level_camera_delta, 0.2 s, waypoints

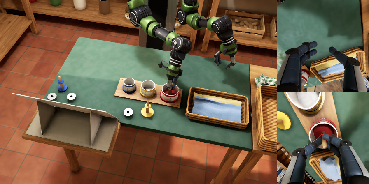R 185 1092 968, 0 100 0, 48 0 88, 1, tips 0 -10 145, 12 7 147, -12 7 147. L 476 1060 1097, 0 100 0, 73 0 -69, 31, tips 0 25 145, 12 -23 146, -12 -23 147. Base. Camera 1187, 1 76 65, 100 -1 0

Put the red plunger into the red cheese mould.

R500501500500500500511t500493500i500508500m500508500 L500500500500500500501t500500500i500500500m500500500 B500500500
